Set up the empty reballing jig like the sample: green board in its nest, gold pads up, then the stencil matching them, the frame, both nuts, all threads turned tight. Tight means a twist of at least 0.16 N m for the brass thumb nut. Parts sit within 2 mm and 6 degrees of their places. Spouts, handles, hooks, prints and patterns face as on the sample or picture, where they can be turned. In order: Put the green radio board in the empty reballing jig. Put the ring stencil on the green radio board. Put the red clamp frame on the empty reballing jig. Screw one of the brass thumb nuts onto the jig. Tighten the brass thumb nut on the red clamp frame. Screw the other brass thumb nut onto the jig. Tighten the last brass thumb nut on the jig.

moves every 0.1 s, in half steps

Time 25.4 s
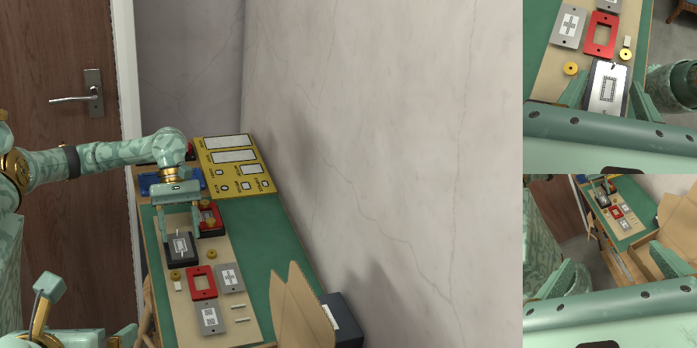C536 R457664377516559579598483493110e438698306 L471735502518573434404500474062e398722554

L529504408e561532464
L528508414e557530462
L524510424501500498500e550526462
L518512441
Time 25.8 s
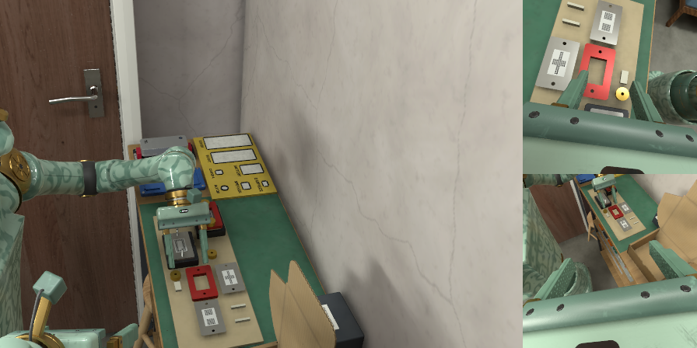C536 R457664377516559579598483493110e438698306 L478737482517574434403500475062e410728546

L512512463
L506508482
hold
L498500499
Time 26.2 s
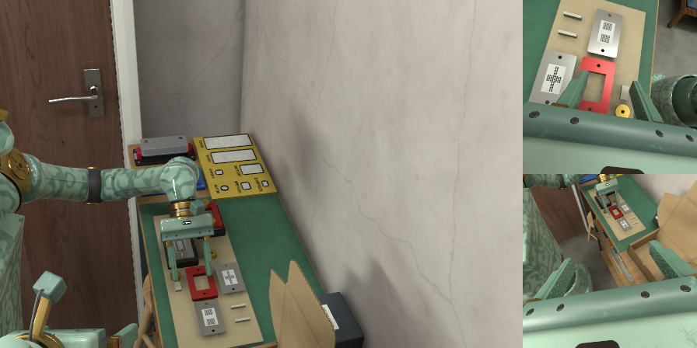C536 R457664377516559579598483493110e438698306 L480739477518573434403500474062e413730544

hold
hold
L499500502500500500460
L500500500500500500460
L498500499500500500462
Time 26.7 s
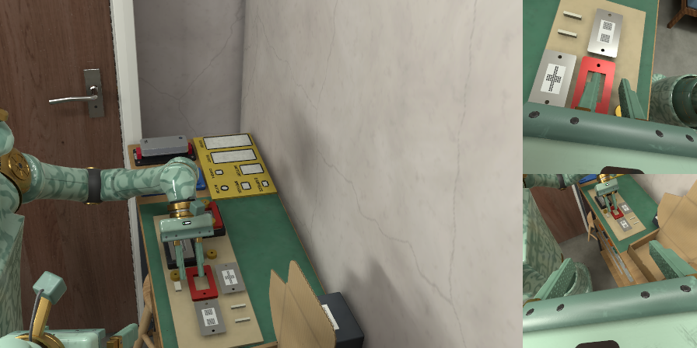C536 R457664377516559579598483493110e438698306 L480739477518573434403500474022e413730544

L498498499
hold
hold
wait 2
L499504502
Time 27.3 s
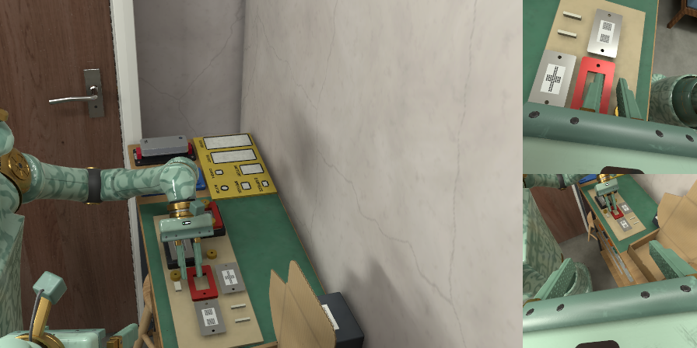C536 R457664377516559579598483493110e438698306 L480739477518573434403500474022e413730544

L499510502502500501500
L499514502
L498518499
L498520499
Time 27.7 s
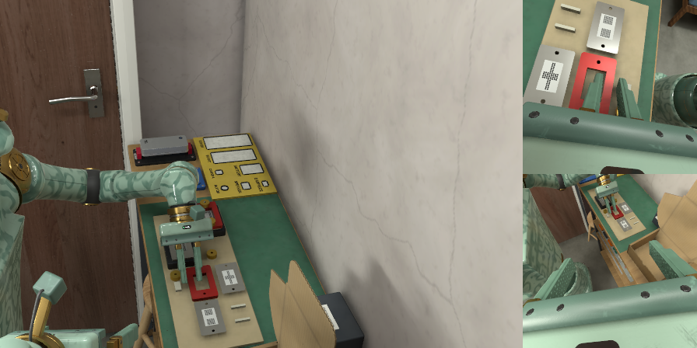C536 R457664377516559579598483493110e438698306 L480742477517574435403500474022e412730544

L499516502
L499508502
hold
hold
L500500500500498500488
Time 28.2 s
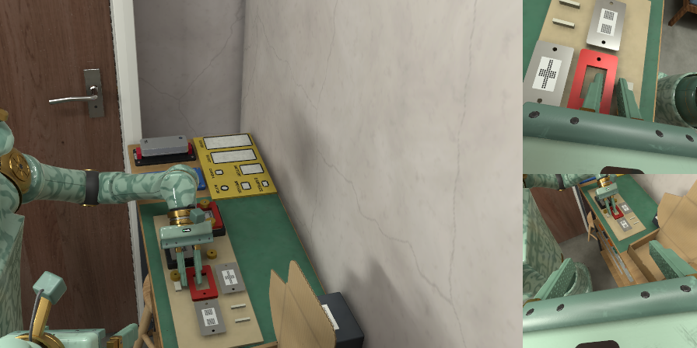C536 R457664377516559579598483493110e438698306 L479744477517574435403500474022e411731543

hold
L498498499500500500500
hold
hold
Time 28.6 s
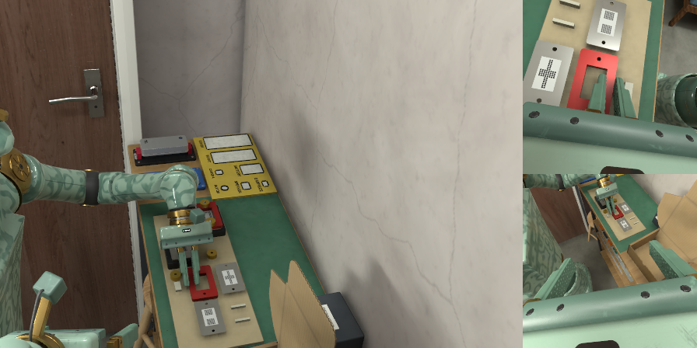C536 R457664377516559579598483493110e438698306 L479744477517574435403500474012e411731543

L500490500500500500497
L499478502500500500497
L498458503500500500497
L494440510500500500497
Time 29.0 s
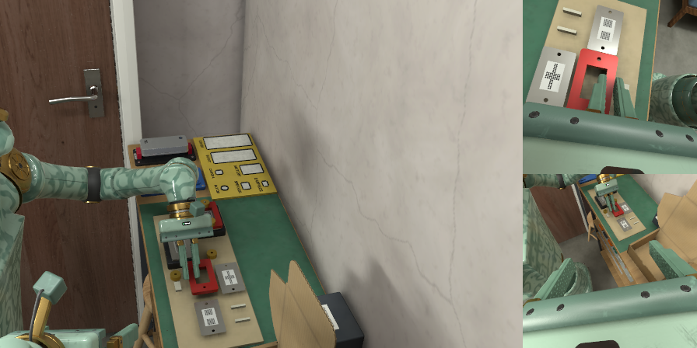C536 R457664377516559579598483493110e438698306 L479740477517574435403500474012e412729544

L481434528500500500497e499474521
L469440549500500500497
L459464566498502499497
L453492575498502499497
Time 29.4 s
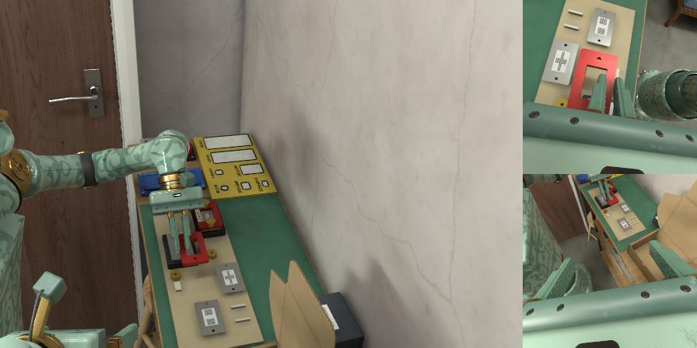C536 R457664377516559579598483493110e438698306 L473728489518574435403500474012e408723551

L455508573500500500497
L462512561500500500497e434486521
L475512543500500500497e454494510
L484512528502500501497e474496505
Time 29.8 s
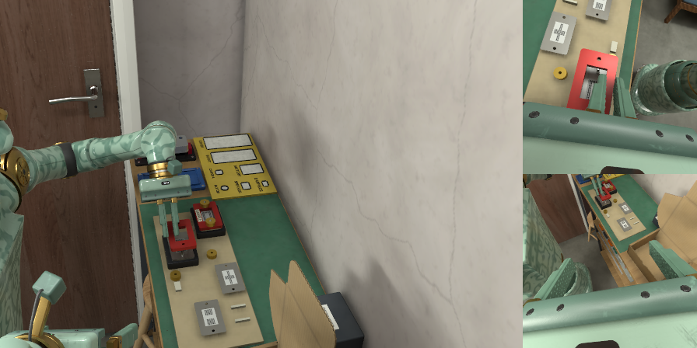C536 R457664377516559579598483493110e438698306 L466730499518573435403500474012e394720556

L492508514502502501497
L497502505500502500497
L498498499500500500497
L498498499500500500497
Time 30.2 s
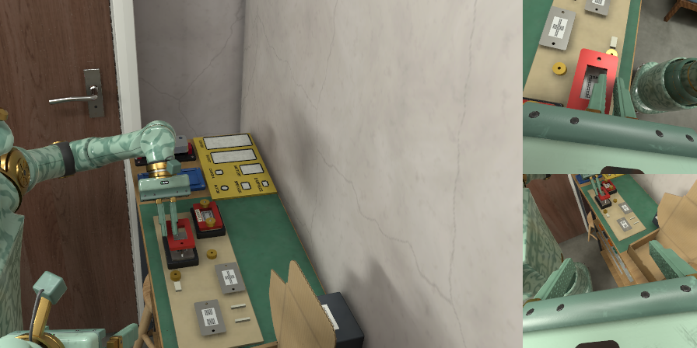C536 R457664377516559579598483493110e438698306 L465731501517574435403500474012e392720556

L500502500500500500497
L499510502500498500497
L499518502502498501497
L498524499502498501497
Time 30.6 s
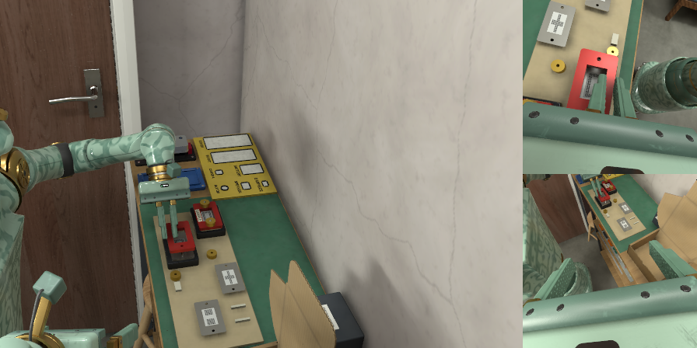C536 R457664377516559579598483493110e438698306 L465734501517574435404500474012e392720556

L500528500500500500497
L500524500500500500505
L498518499
L498510499
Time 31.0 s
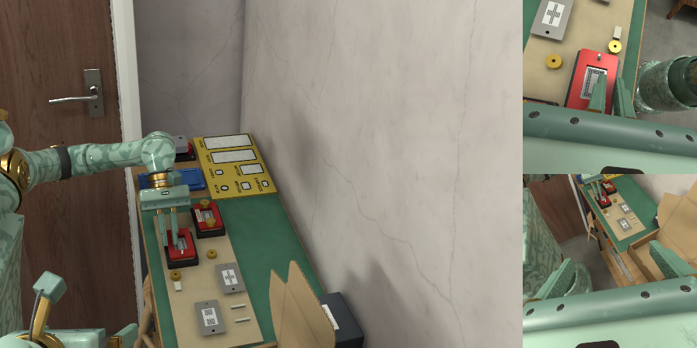C536 R457664377516559579598483493110e438698306 L465738501518574435404500474012e390722555

hold
hold
hold
L500502500500500500520
hold
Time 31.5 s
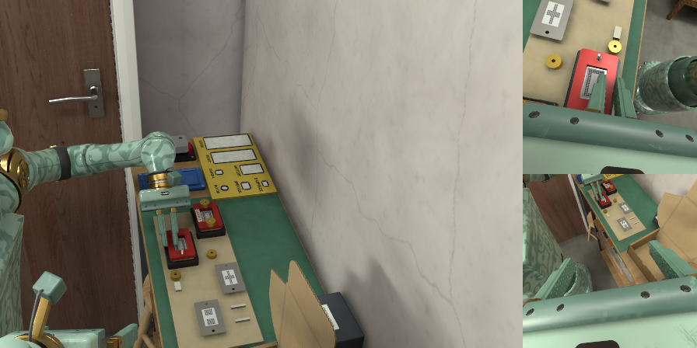C536 R457664377516559579598483493110e438698306 L465738501518574435404500473027e390722555

hold
hold
L497494501
L497484501
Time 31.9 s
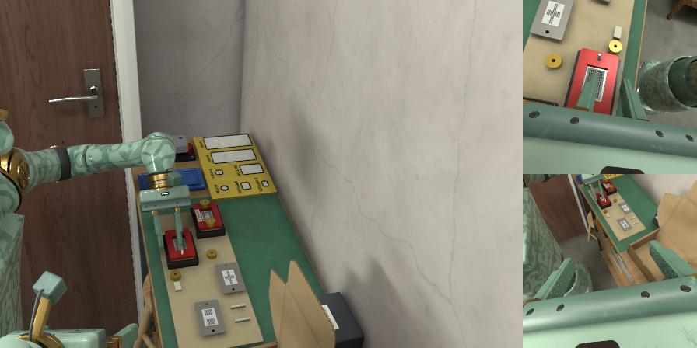C536 R457664377516559579598483493110e438698306 L465738501518574435404500473032e390722555

L501472491502502501500
L505462475506502501500
L513464454511502502500e558490497
L518478434512504503500e576500485
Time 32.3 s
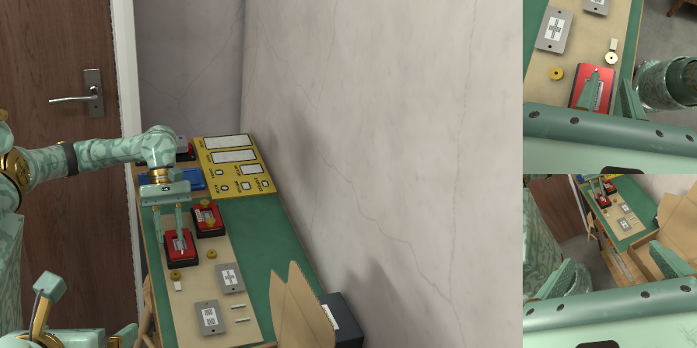C536 R457664377516559579598483493110e438698306 L466732496516577438403500475032e397719556

L518502430512504503500e573510476
L515528444511504502500
L508540463508502502500
L505532480506502501500
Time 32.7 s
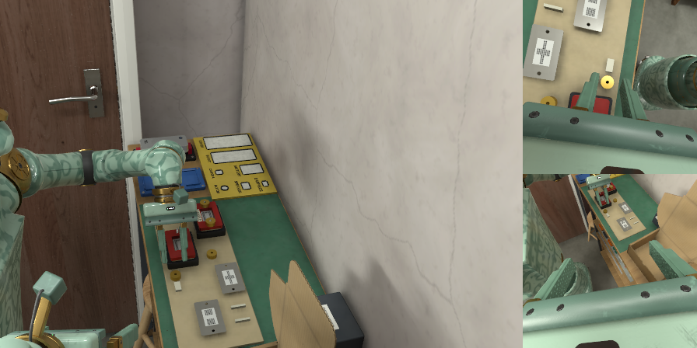C536 R457664377516559579598483493110e438698306 L470736484513582445403500477032e408722551

L502518492
L499506497
hold
hold
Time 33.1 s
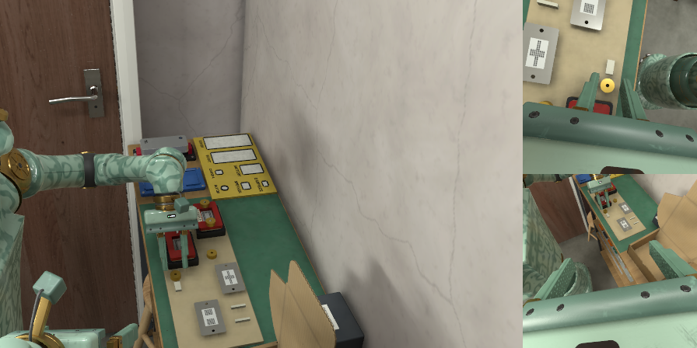C536 R457664377516559579598483493110e438698306 L470739483512583446402500478032e409723550

L500500500
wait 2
L499506502
L499514502
L499520502
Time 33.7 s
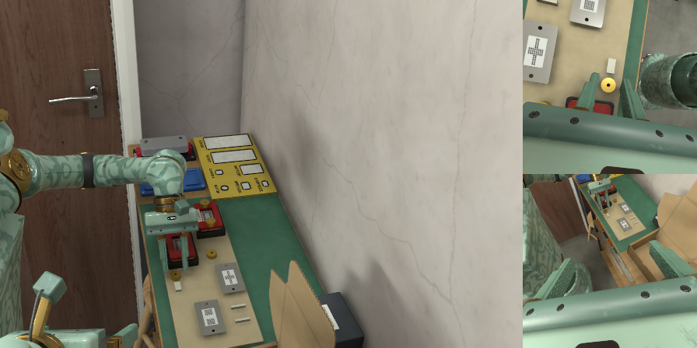C536 R457664377516559579598483493110e438698306 L470741483513583446402500478032e408723550

L498522499502500501500
L498518499
L500512500
L499506502
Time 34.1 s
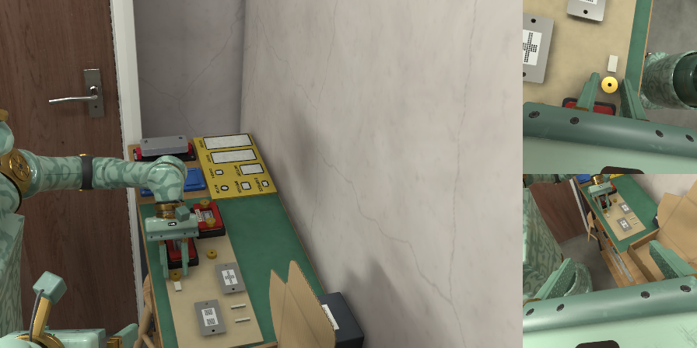C536 R457664377516559579598483493110e438698306 L470744483512583446402500478032e407724550

hold
hold
hold
L498500499500500500486
hold
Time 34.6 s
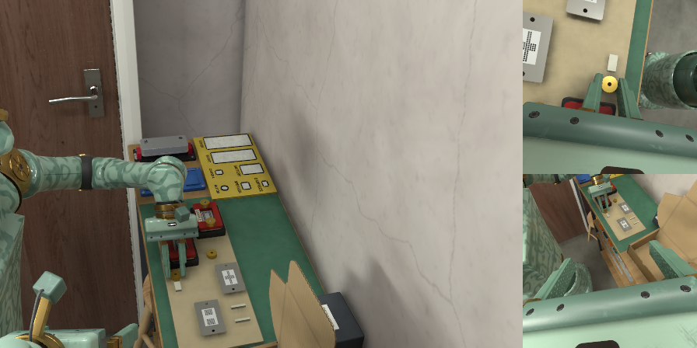C536 R457664377516559579598483493110e438698306 L470745483512583446402500478022e407724550

hold
hold
L500492500500498500500
L500482500500496500500
L500464507500488500500
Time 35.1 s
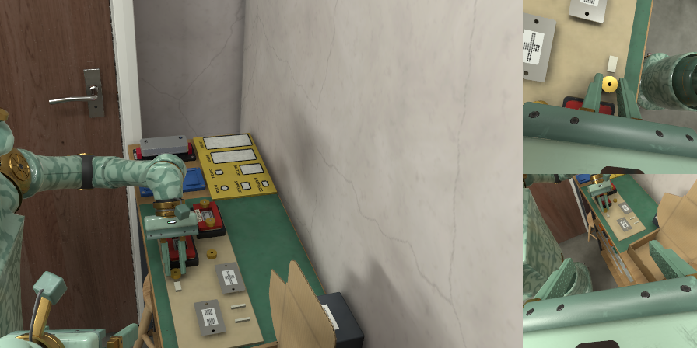C536 R457664377516559579598483493110e438698306 L470742483513584447403500476022e407724550

L500446516500478500500e498488508
L500440532498468499500e487486513
L497446552498464499500e469480521
L494460569500462500500e454476526
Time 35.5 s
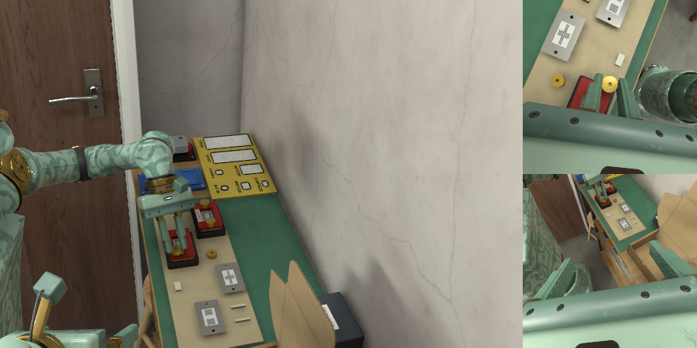C536 R457664377516559579598483493110e438698306 L470730492526583451412500453022e404720553

L494470578502462501500e448478525
L494486578502462501500
L495504576500464500500
L495516564501470498500
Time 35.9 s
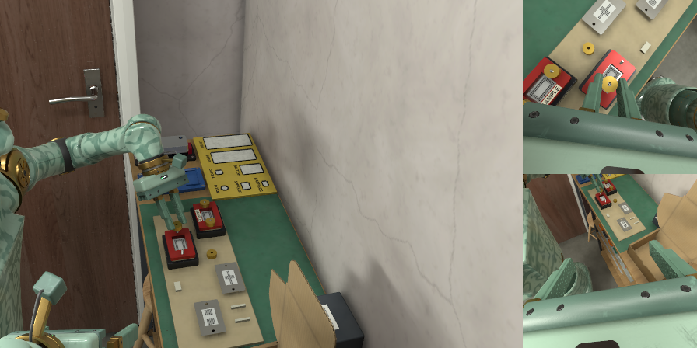C536 R457664377516559579598483493110e438698306 L469729508538583459427500431022e392718557

L495520544502478501500
L498516522502488501500
hold
hold
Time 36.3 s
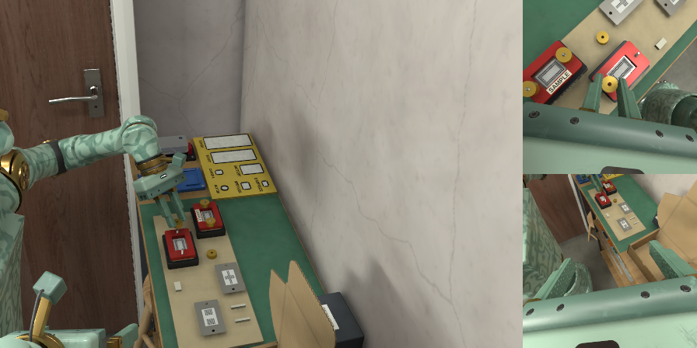C536 R457664377516559579598483493110e438698306 L469731512541583463433500426022e387719557

hold
L497504501
L497512501500498500500
L500516500
L500516500500500500500
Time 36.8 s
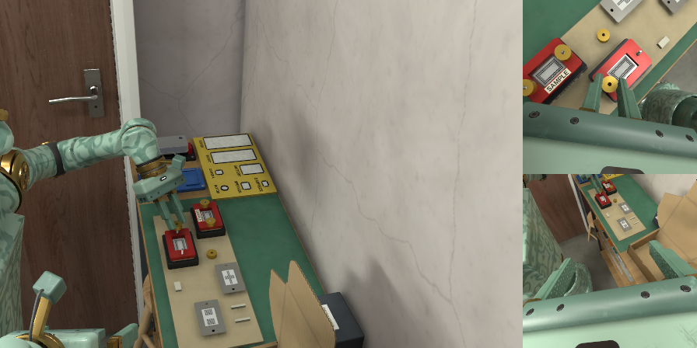C536 R457664377516559579598483493110e438698306 L468733512541583463433500426022e386720556

L498514499
L498512499
hold
hold
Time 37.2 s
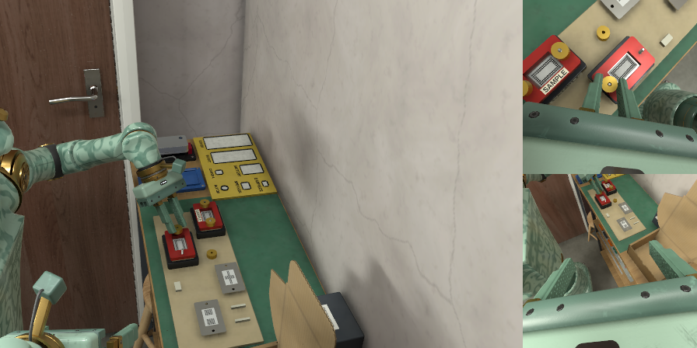C536 R457664377516559579598483493110e438698306 L469736512541583463433500426022e385722556

hold
L499502502500500500510
L499502502500500500503
L499502502506500506500
L501502503514500515500e534466518
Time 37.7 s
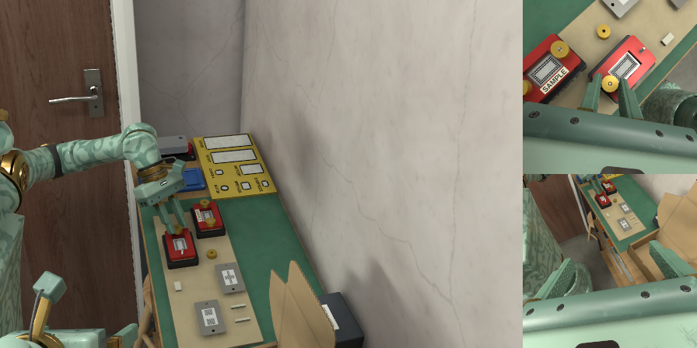C536 R457664377516559579598483493110e438698306 L468736512540584464433500426025e386720556

L495502509517500519500
L485500517514500515500
L481500517508500510500
L484500507
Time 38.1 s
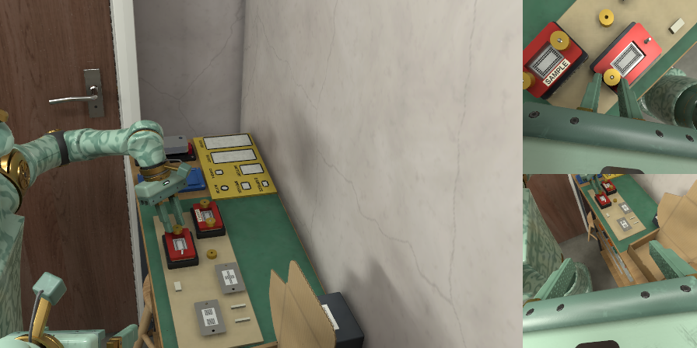C536 R457664377516559579598483493110e438698306 L466737515530591473433500426025e389713560

L495500492
L511498481
L521498476
L522498474
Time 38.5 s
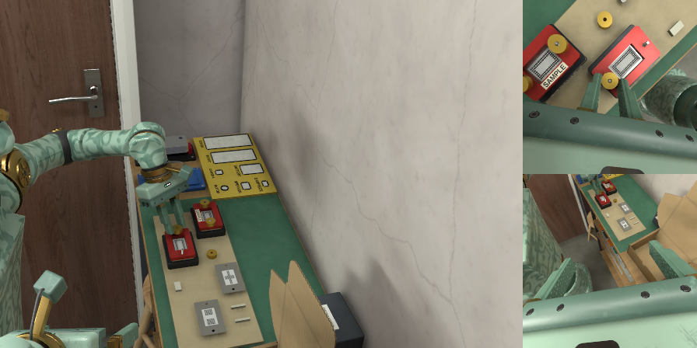C536 R457664377516559579598483493110e438698306 L468737512530592473433500426025e393713560

L518498481
L513498494
L502498508
L488498516
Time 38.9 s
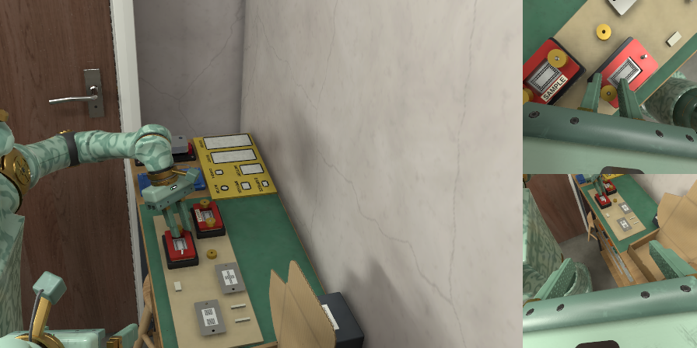C536 R457664377516559579598483493110e438698306 L471737511529592473433500426025e396713559

L478498522
L476498525
L477498519
L484498507
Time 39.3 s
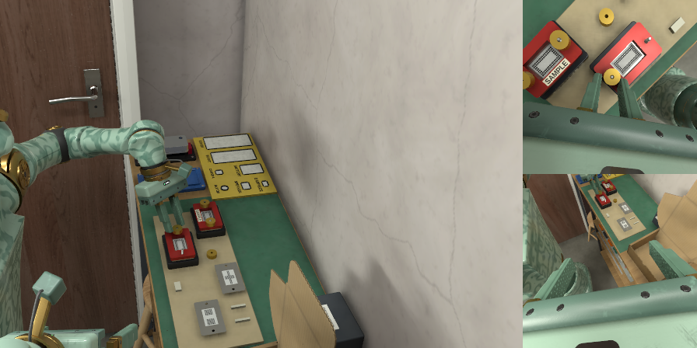C536 R457664377516559579598483493110e438698306 L466737515530591473433500426025e389712560

L498500492
L511500481
L520500477
L522500474
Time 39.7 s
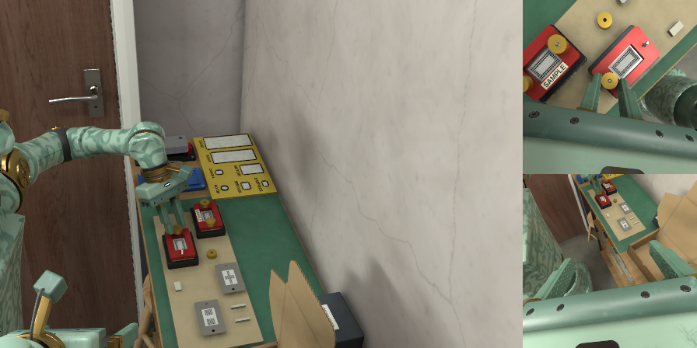C536 R457664377516559579598483493110e438698306 L467737513530592473433500426025e392711560

L518500481
L513498494
L500498507
L488500516e477500503
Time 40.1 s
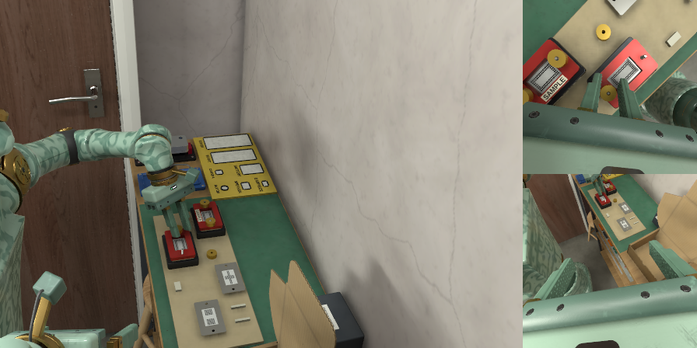C536 R457664377516559579598483493110e438698306 L471737511530592473433500426025e396712560

L478500522e467498504
L476500525
L478500517
L485500505
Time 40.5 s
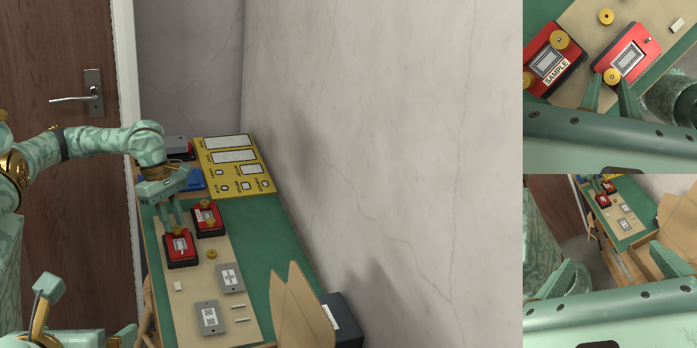C536 R457664377516559579598483493110e438698306 L466737515530591473433500426025e389711560

L495500492
L510498483
L521498476
L525498473
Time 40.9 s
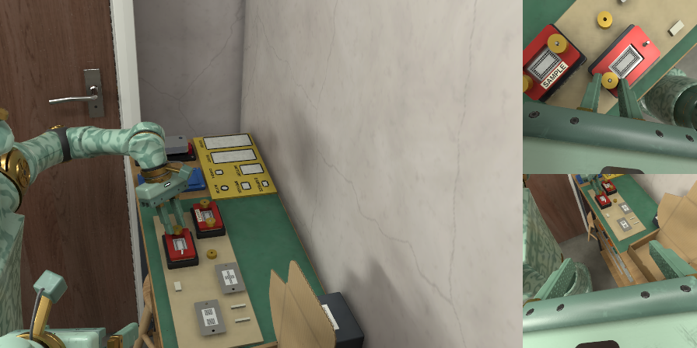C536 R457664377516559579598483493110e438698306 L468737512530592473433500426025e392711560

L518498481
L513498494
L502498508
L488498516
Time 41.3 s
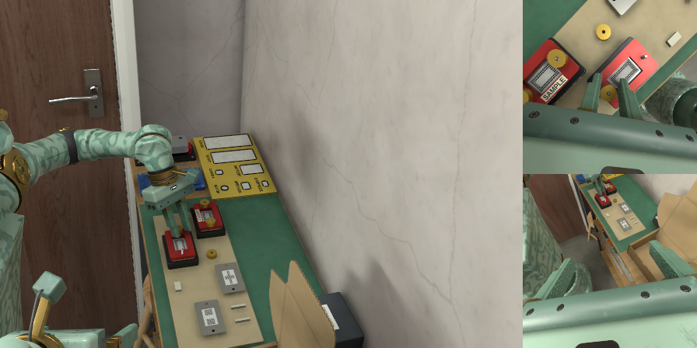C536 R457664377516559579598483493110e438698306 L471737510530592473433500426025e396712559

L478498522
L475498527
L477498519
L485498505
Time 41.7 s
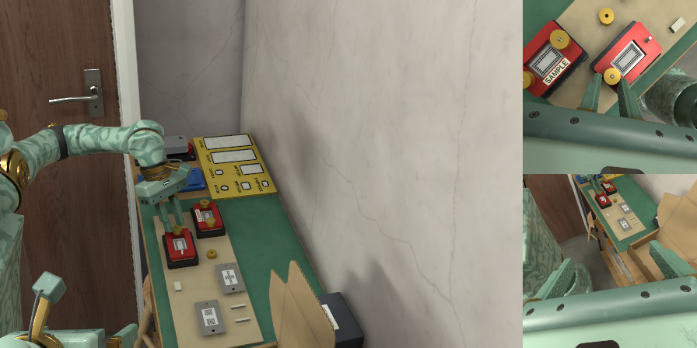C536 R457664377516559579598483493110e438698306 L466737515530591473433500426025e389710561

L498500492
L513500482
L519500476503500502500
L522500474507500509500
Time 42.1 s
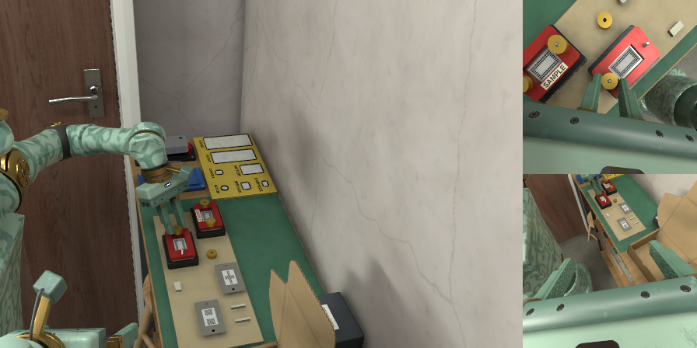C536 R457664377516559579598483493110e438698306 L467737513530592473433500426025e392709561

L518500481512502514500
L513500494517502519500
L500500507519500523500
L487500518521500524500
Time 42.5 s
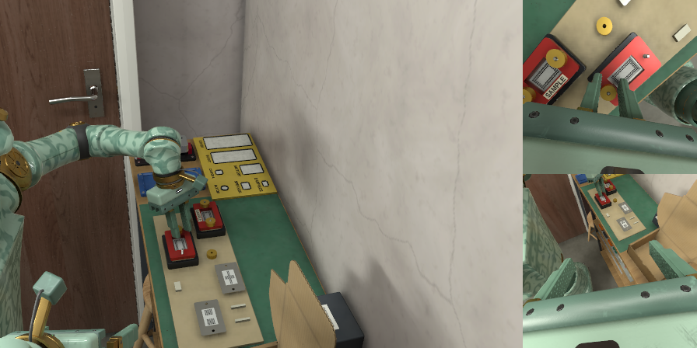C536 R457664377516559579598483493110e438698306 L471737511517597485433500426025e406707559

L476500521521500524500
L474500524522500522500
L479500520515500518500
L489500510508500510500
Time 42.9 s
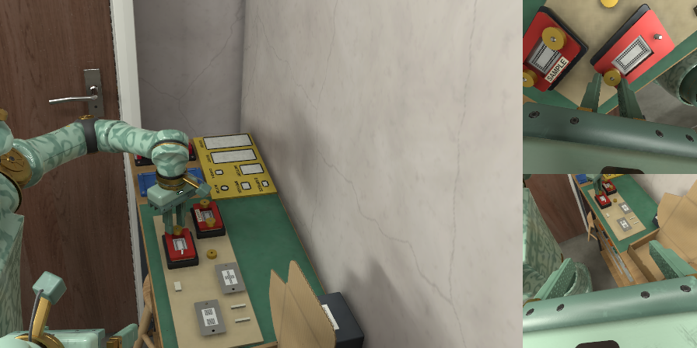C536 R457664377516559579598483493110e438698306 L466737515502600498433500426025e411702559

hold
hold
hold
L497500498
L495502492e499494502
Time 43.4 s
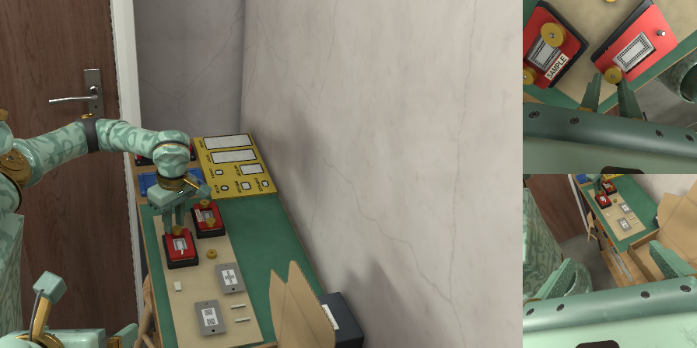C536 R457664377516559579598483493110e438698306 L465738516500600500433500426025e411701559

L504502486e510492499
L516500481e523492493
L521500476e529496490
L520500477e528500489
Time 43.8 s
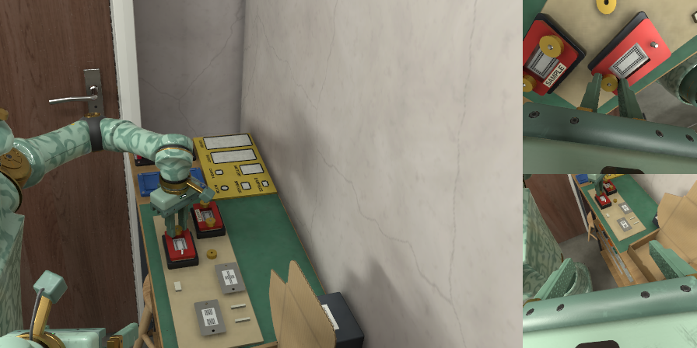C536 R457664377516559579598483493110e438698306 L467738513500600501433500426025e415700558

L516500489
L508500502
L496498514
L483498520
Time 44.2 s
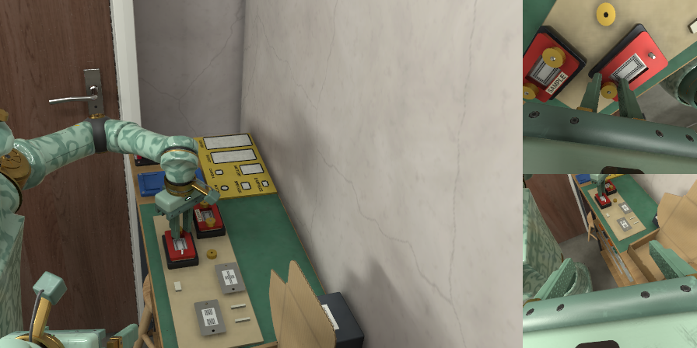C536 R457664377516559579598483493110e438698306 L470738512499600500433500426025e416700557

L478498526
L476498525
L481498512
L489498498
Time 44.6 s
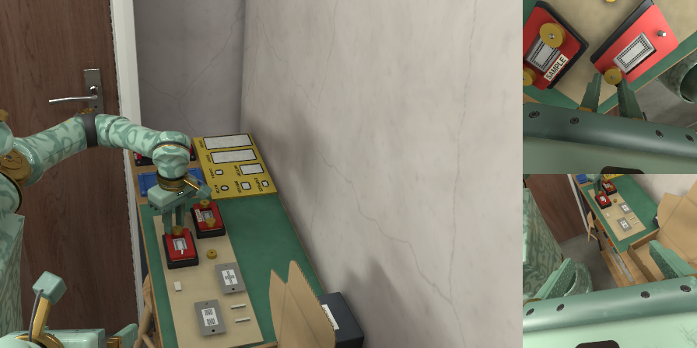C536 R457664377516559579598483493110e438698306 L465738516500600500433500426025e410698560

L504498486
L517500480
L521500476
L521500476
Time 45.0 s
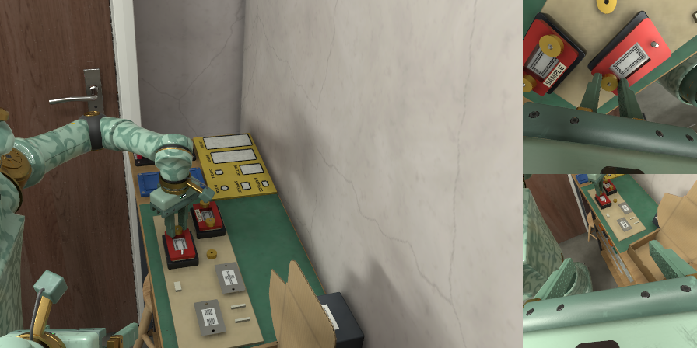C536 R457664377516559579598483493110e438698306 L467738513500600501433500426025e415699558

L516498489
L509498501
L496498514
L483500520
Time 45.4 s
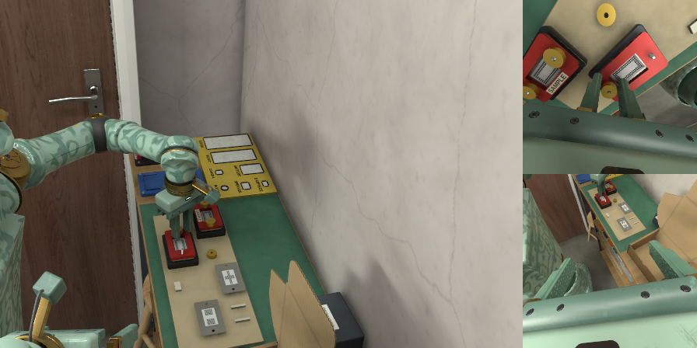C536 R457664377516559579598483493110e438698306 L470738512499600500433500426025e416699557

L476500525
L476500525
L481500512
L489498498
